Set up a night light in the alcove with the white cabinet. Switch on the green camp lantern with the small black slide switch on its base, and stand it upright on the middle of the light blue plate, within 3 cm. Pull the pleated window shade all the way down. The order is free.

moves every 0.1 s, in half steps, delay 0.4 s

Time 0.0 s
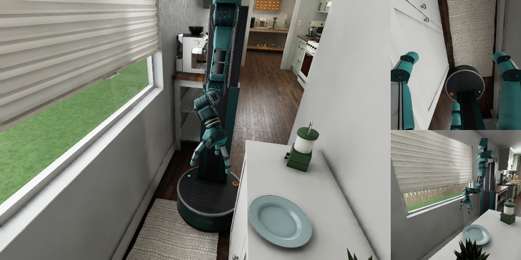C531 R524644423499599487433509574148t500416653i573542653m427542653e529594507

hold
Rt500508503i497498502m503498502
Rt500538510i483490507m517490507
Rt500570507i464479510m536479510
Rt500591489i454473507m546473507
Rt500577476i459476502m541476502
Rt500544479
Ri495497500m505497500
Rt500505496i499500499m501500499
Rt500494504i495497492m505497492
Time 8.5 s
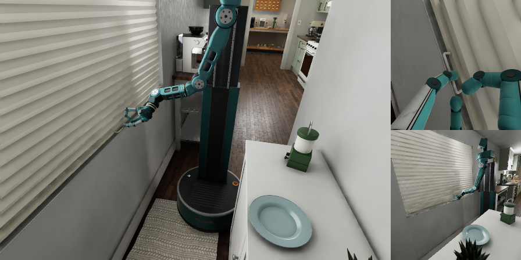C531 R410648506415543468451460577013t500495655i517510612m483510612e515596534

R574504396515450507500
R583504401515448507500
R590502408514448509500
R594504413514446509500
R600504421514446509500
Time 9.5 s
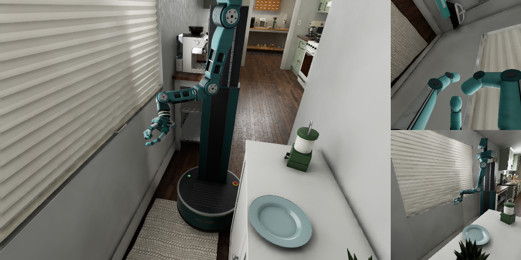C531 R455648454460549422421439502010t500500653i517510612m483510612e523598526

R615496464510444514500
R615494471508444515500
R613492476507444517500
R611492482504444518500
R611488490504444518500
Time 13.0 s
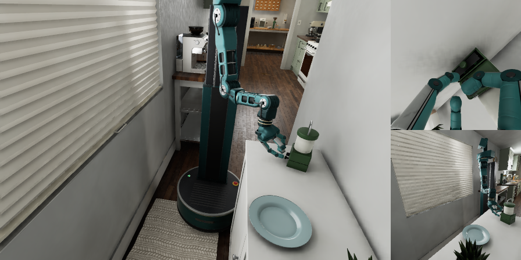C531 R603643437557573463573434483010t500500653i517510612m483510612e549595512

R498478499
R498486499t500502499
hold
hold
R489506507
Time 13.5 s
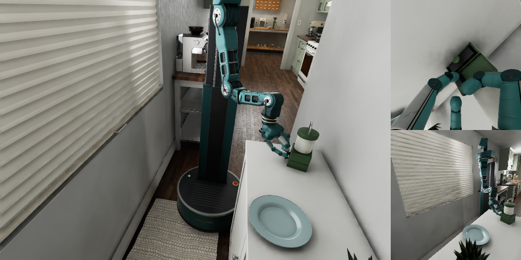C531 R605639436557573463573434483010t500499653i517510612m483510612e550595510

R478510516499500502500
R472496529492494510500
R473478537485486518500
R489468540480478529500
R506466538475474536500
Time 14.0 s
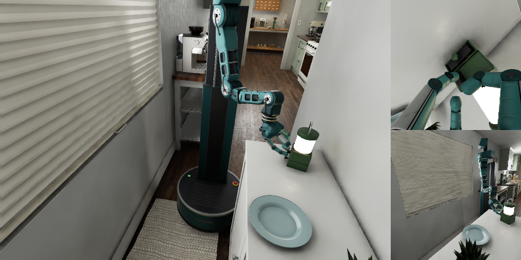C531 R603639437557573463573434483010t500500653i517510612m483510612e549595512

R518466535472472539500
R521468532472470539500
R522470530473470537500
R522470530473472537500t500499500
R524470529472472539500
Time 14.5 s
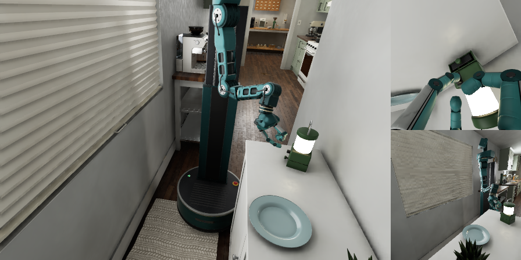C531 R600632447546579458588452507010t500501652i517510612m483510612e548597520

R527470528472472539500
R529472527471472537500
R530476525472472535500
R527480521476474534500
R523482518480478529500
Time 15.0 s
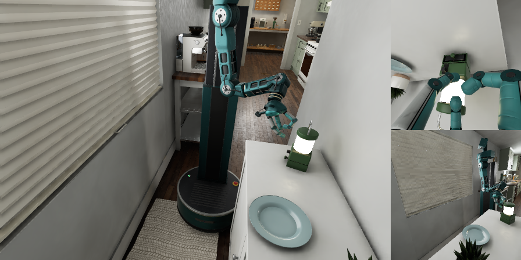C531 R605624454529580448592492539010t500500652i517510612m483510612e552597524

R517488512485484520500
R512492508489490513500
R507496504494494506500
hold
hold
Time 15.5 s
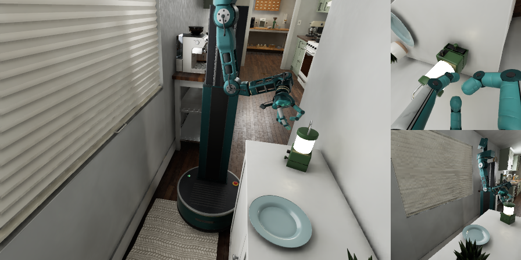C531 R612618460519575436577529556010t500500652i517510612m483510612e554597527

R498500499
hold
hold
Rt500496502i501501504m499501504
Rt500476508i509505522m491505522
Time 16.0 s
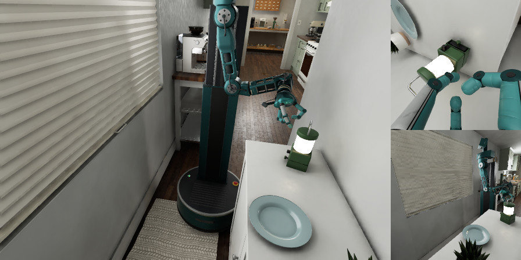C531 R613617461518573434574534558010t500500652i517510612m483510612e554597528

Rt500448508i530517538m470517538
Rt500431500i544525534m456525534
Rt500442492i545526516m455526516
hold
Ri513508498m487508498
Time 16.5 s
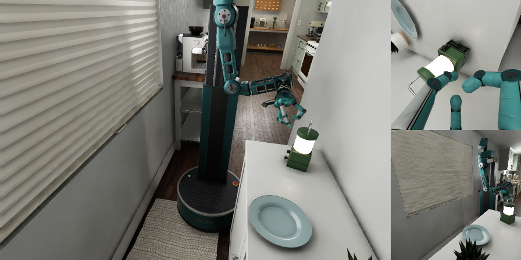C531 R613617461518573434574534558028t500484658i522512628m478512628e554597527

hold
hold
R504508480
R509516461
R513520447
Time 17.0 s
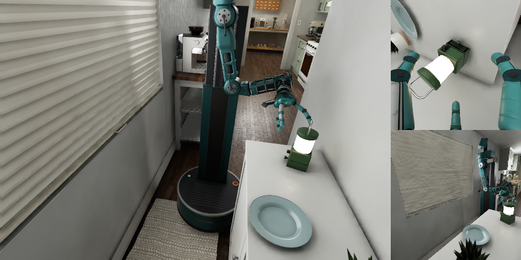C531 R613617461518573434574534558148t500416653i572541653m428541653e554597527

R515520442
R514516444
R512510451
R509506461
R508504469
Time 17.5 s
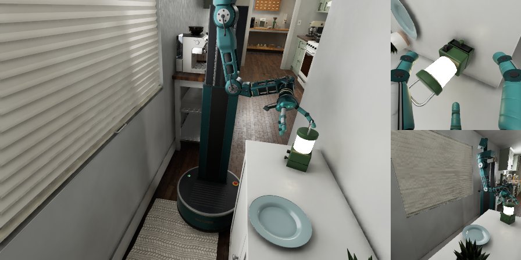C531 R615621452518573434574534558148t500415653i573542652m428542652e558596524

R504502482
R502500494
hold
hold
Rt500501499m503499500
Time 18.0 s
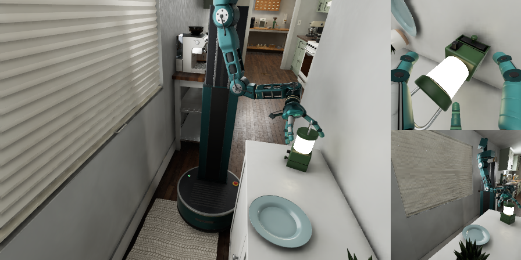C531 R618623441518573434574534558148t500415653i573542652m427542652e562594519

Rt500508502m512493503
Rt500514504m515491504
Rt500515504m515491504
Rt500511502m515491502
Rt500507501m515491501
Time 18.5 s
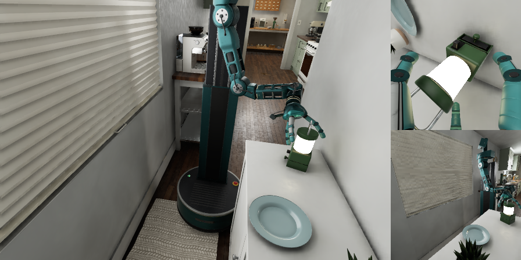C531 R618623441518573434574534558148t500417652i573542652m429541653e562594519

Rt500506500m513493500
Rt500506500m510494499
Rt500506499m508496498
Rt500506499m506497498
Rt500506499m506497498
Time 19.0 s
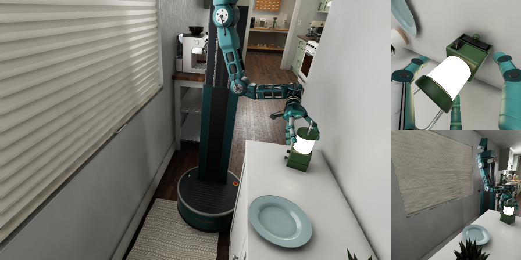C531 R618623441518573434574534558119t500435657i573542652m453527657e562594519

Rt500507499m507496498
Rt500508498m508495497
Rt500508498m509495497
Rt500508497m509495497
Rt500511497m510494497
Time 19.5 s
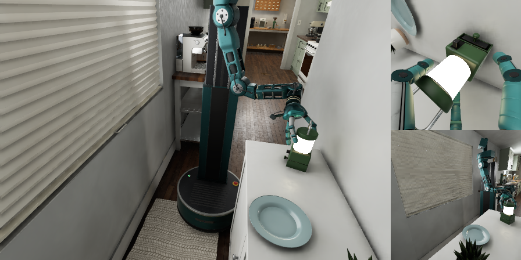C531 R618623441518573434574534558104t500445656i573542652m463521655e562594519

Rt500514497m512493496
Rt500518496m513492496
Rt500521496m514492496
Rt500523495
hold
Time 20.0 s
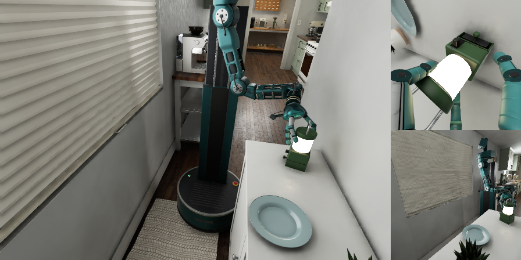C531 R618623440518573434574534558099t500451653i573542652m465520653e562594519

hold
R500492500
R500472500
R495452490
R482446473501502498500
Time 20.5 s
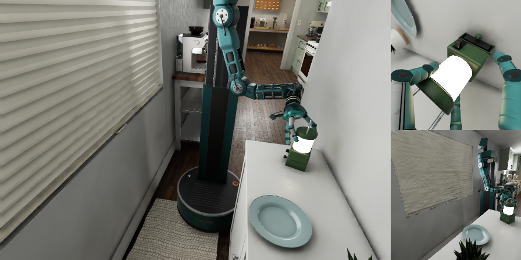C531 R618623440518573434574534558098t500456652i573542652m462522654e562594519

R470456452
R461476434500502500500
R454490424
R451498420
R451498418498502499500
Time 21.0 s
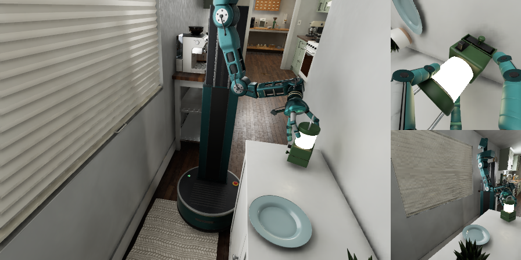C531 R616614437518574435574534558098t500458652i573542652m460523654e563593516

R451498420
R451498420498502499500
R451498420
R452496421498502499500
R451498420
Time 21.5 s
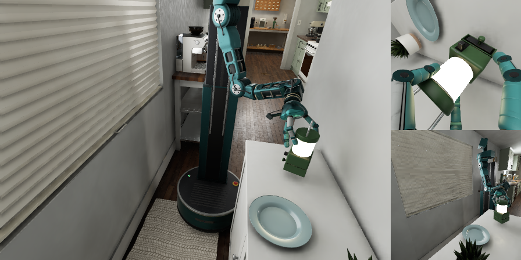C531 R603613415517574435575533557098t500458652i573542652m460523654e561591508

R451498420500502500500
R451496418
R453496419498502499500
R452498421
R454498422498502499500
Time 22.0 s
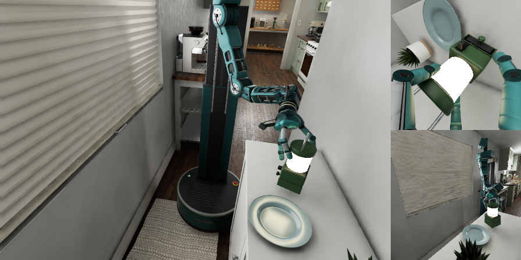C531 R590613394516574434576533556098t500458652i573542652m460523654e559587495

R455498426
R462502437
R477512461
R489516482
hold
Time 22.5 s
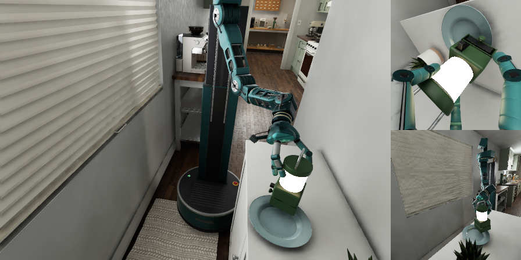C531 R577613372515574434577533555098t500458652i573542652m460523654e557577479

hold
R502496501
hold
hold
hold
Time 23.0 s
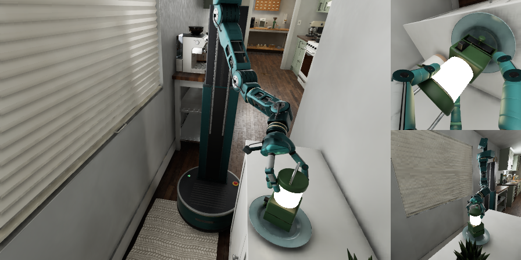C531 R572616364515574434577533555098t500458652i573542652m460523654e556572474

R501496503
hold
R499496502
hold
hold
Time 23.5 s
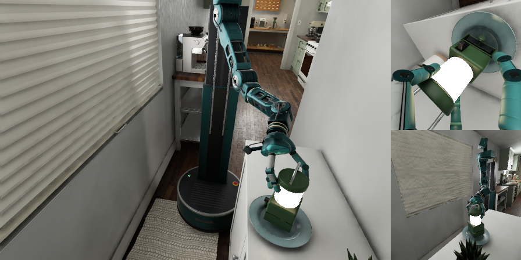C531 R572617364515573434577534554098t500458652i573542652m460523654e556572474

hold
R499506502495502503500
R501516503492502506500
R503520503494500504500
R502514501495500503500
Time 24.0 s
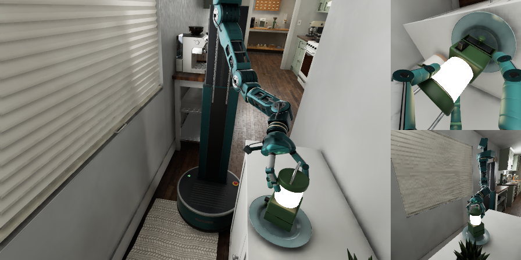C531 R572616364515573434577533555098t500458652i573542652m460523654e556572474

R502512501
R499510502
R499504502
hold
hold
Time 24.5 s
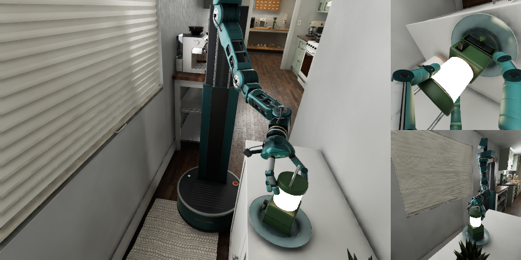C531 R572621364512571430576538552098t500458652i573542652m460523654e557572474

hold
Rt500489500m494504500
Rt500479500m485509500
Rt500479500
R500502500t500479498m485509499
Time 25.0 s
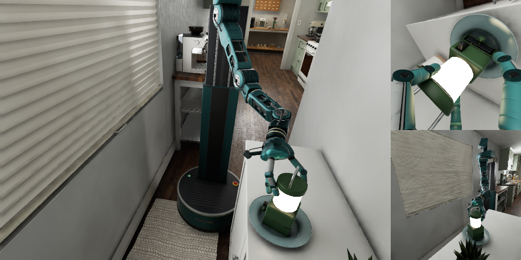C531 R573621364512570430576539552098t500458652i573542652m460523654e557572474

Rt500489500m490506499
Rm495503499
Rt500500501
Rt500502501
hold
